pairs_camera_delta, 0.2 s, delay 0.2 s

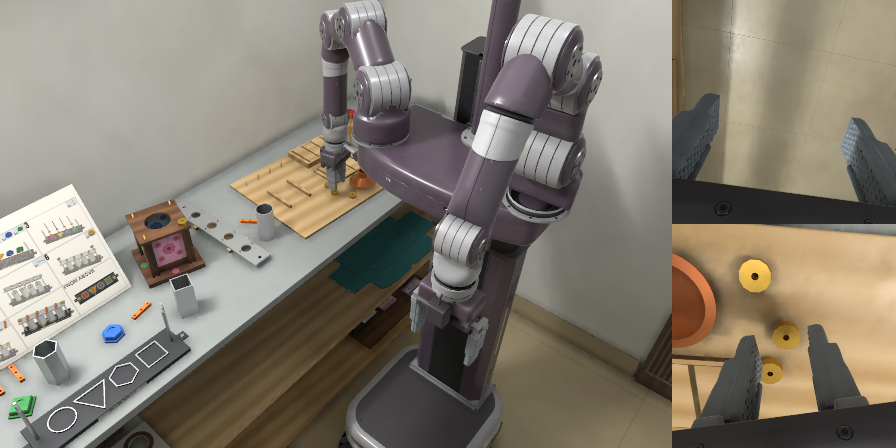R 1 -129 1766, 2 76 65, -51 56 -65, 37. L 180 191 967, 1 76 65, 75 42 -51, 94. Base. Camera 1108, -1 -76 -65

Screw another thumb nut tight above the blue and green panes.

R: position x=-5 y=+22 z=+23 rotation rx=-0.1 ry=+0.3 rz=+0.3 | L: position x=-1 y=+0 z=+0 | base forward=+0 left=+0 turn_left=+0.0
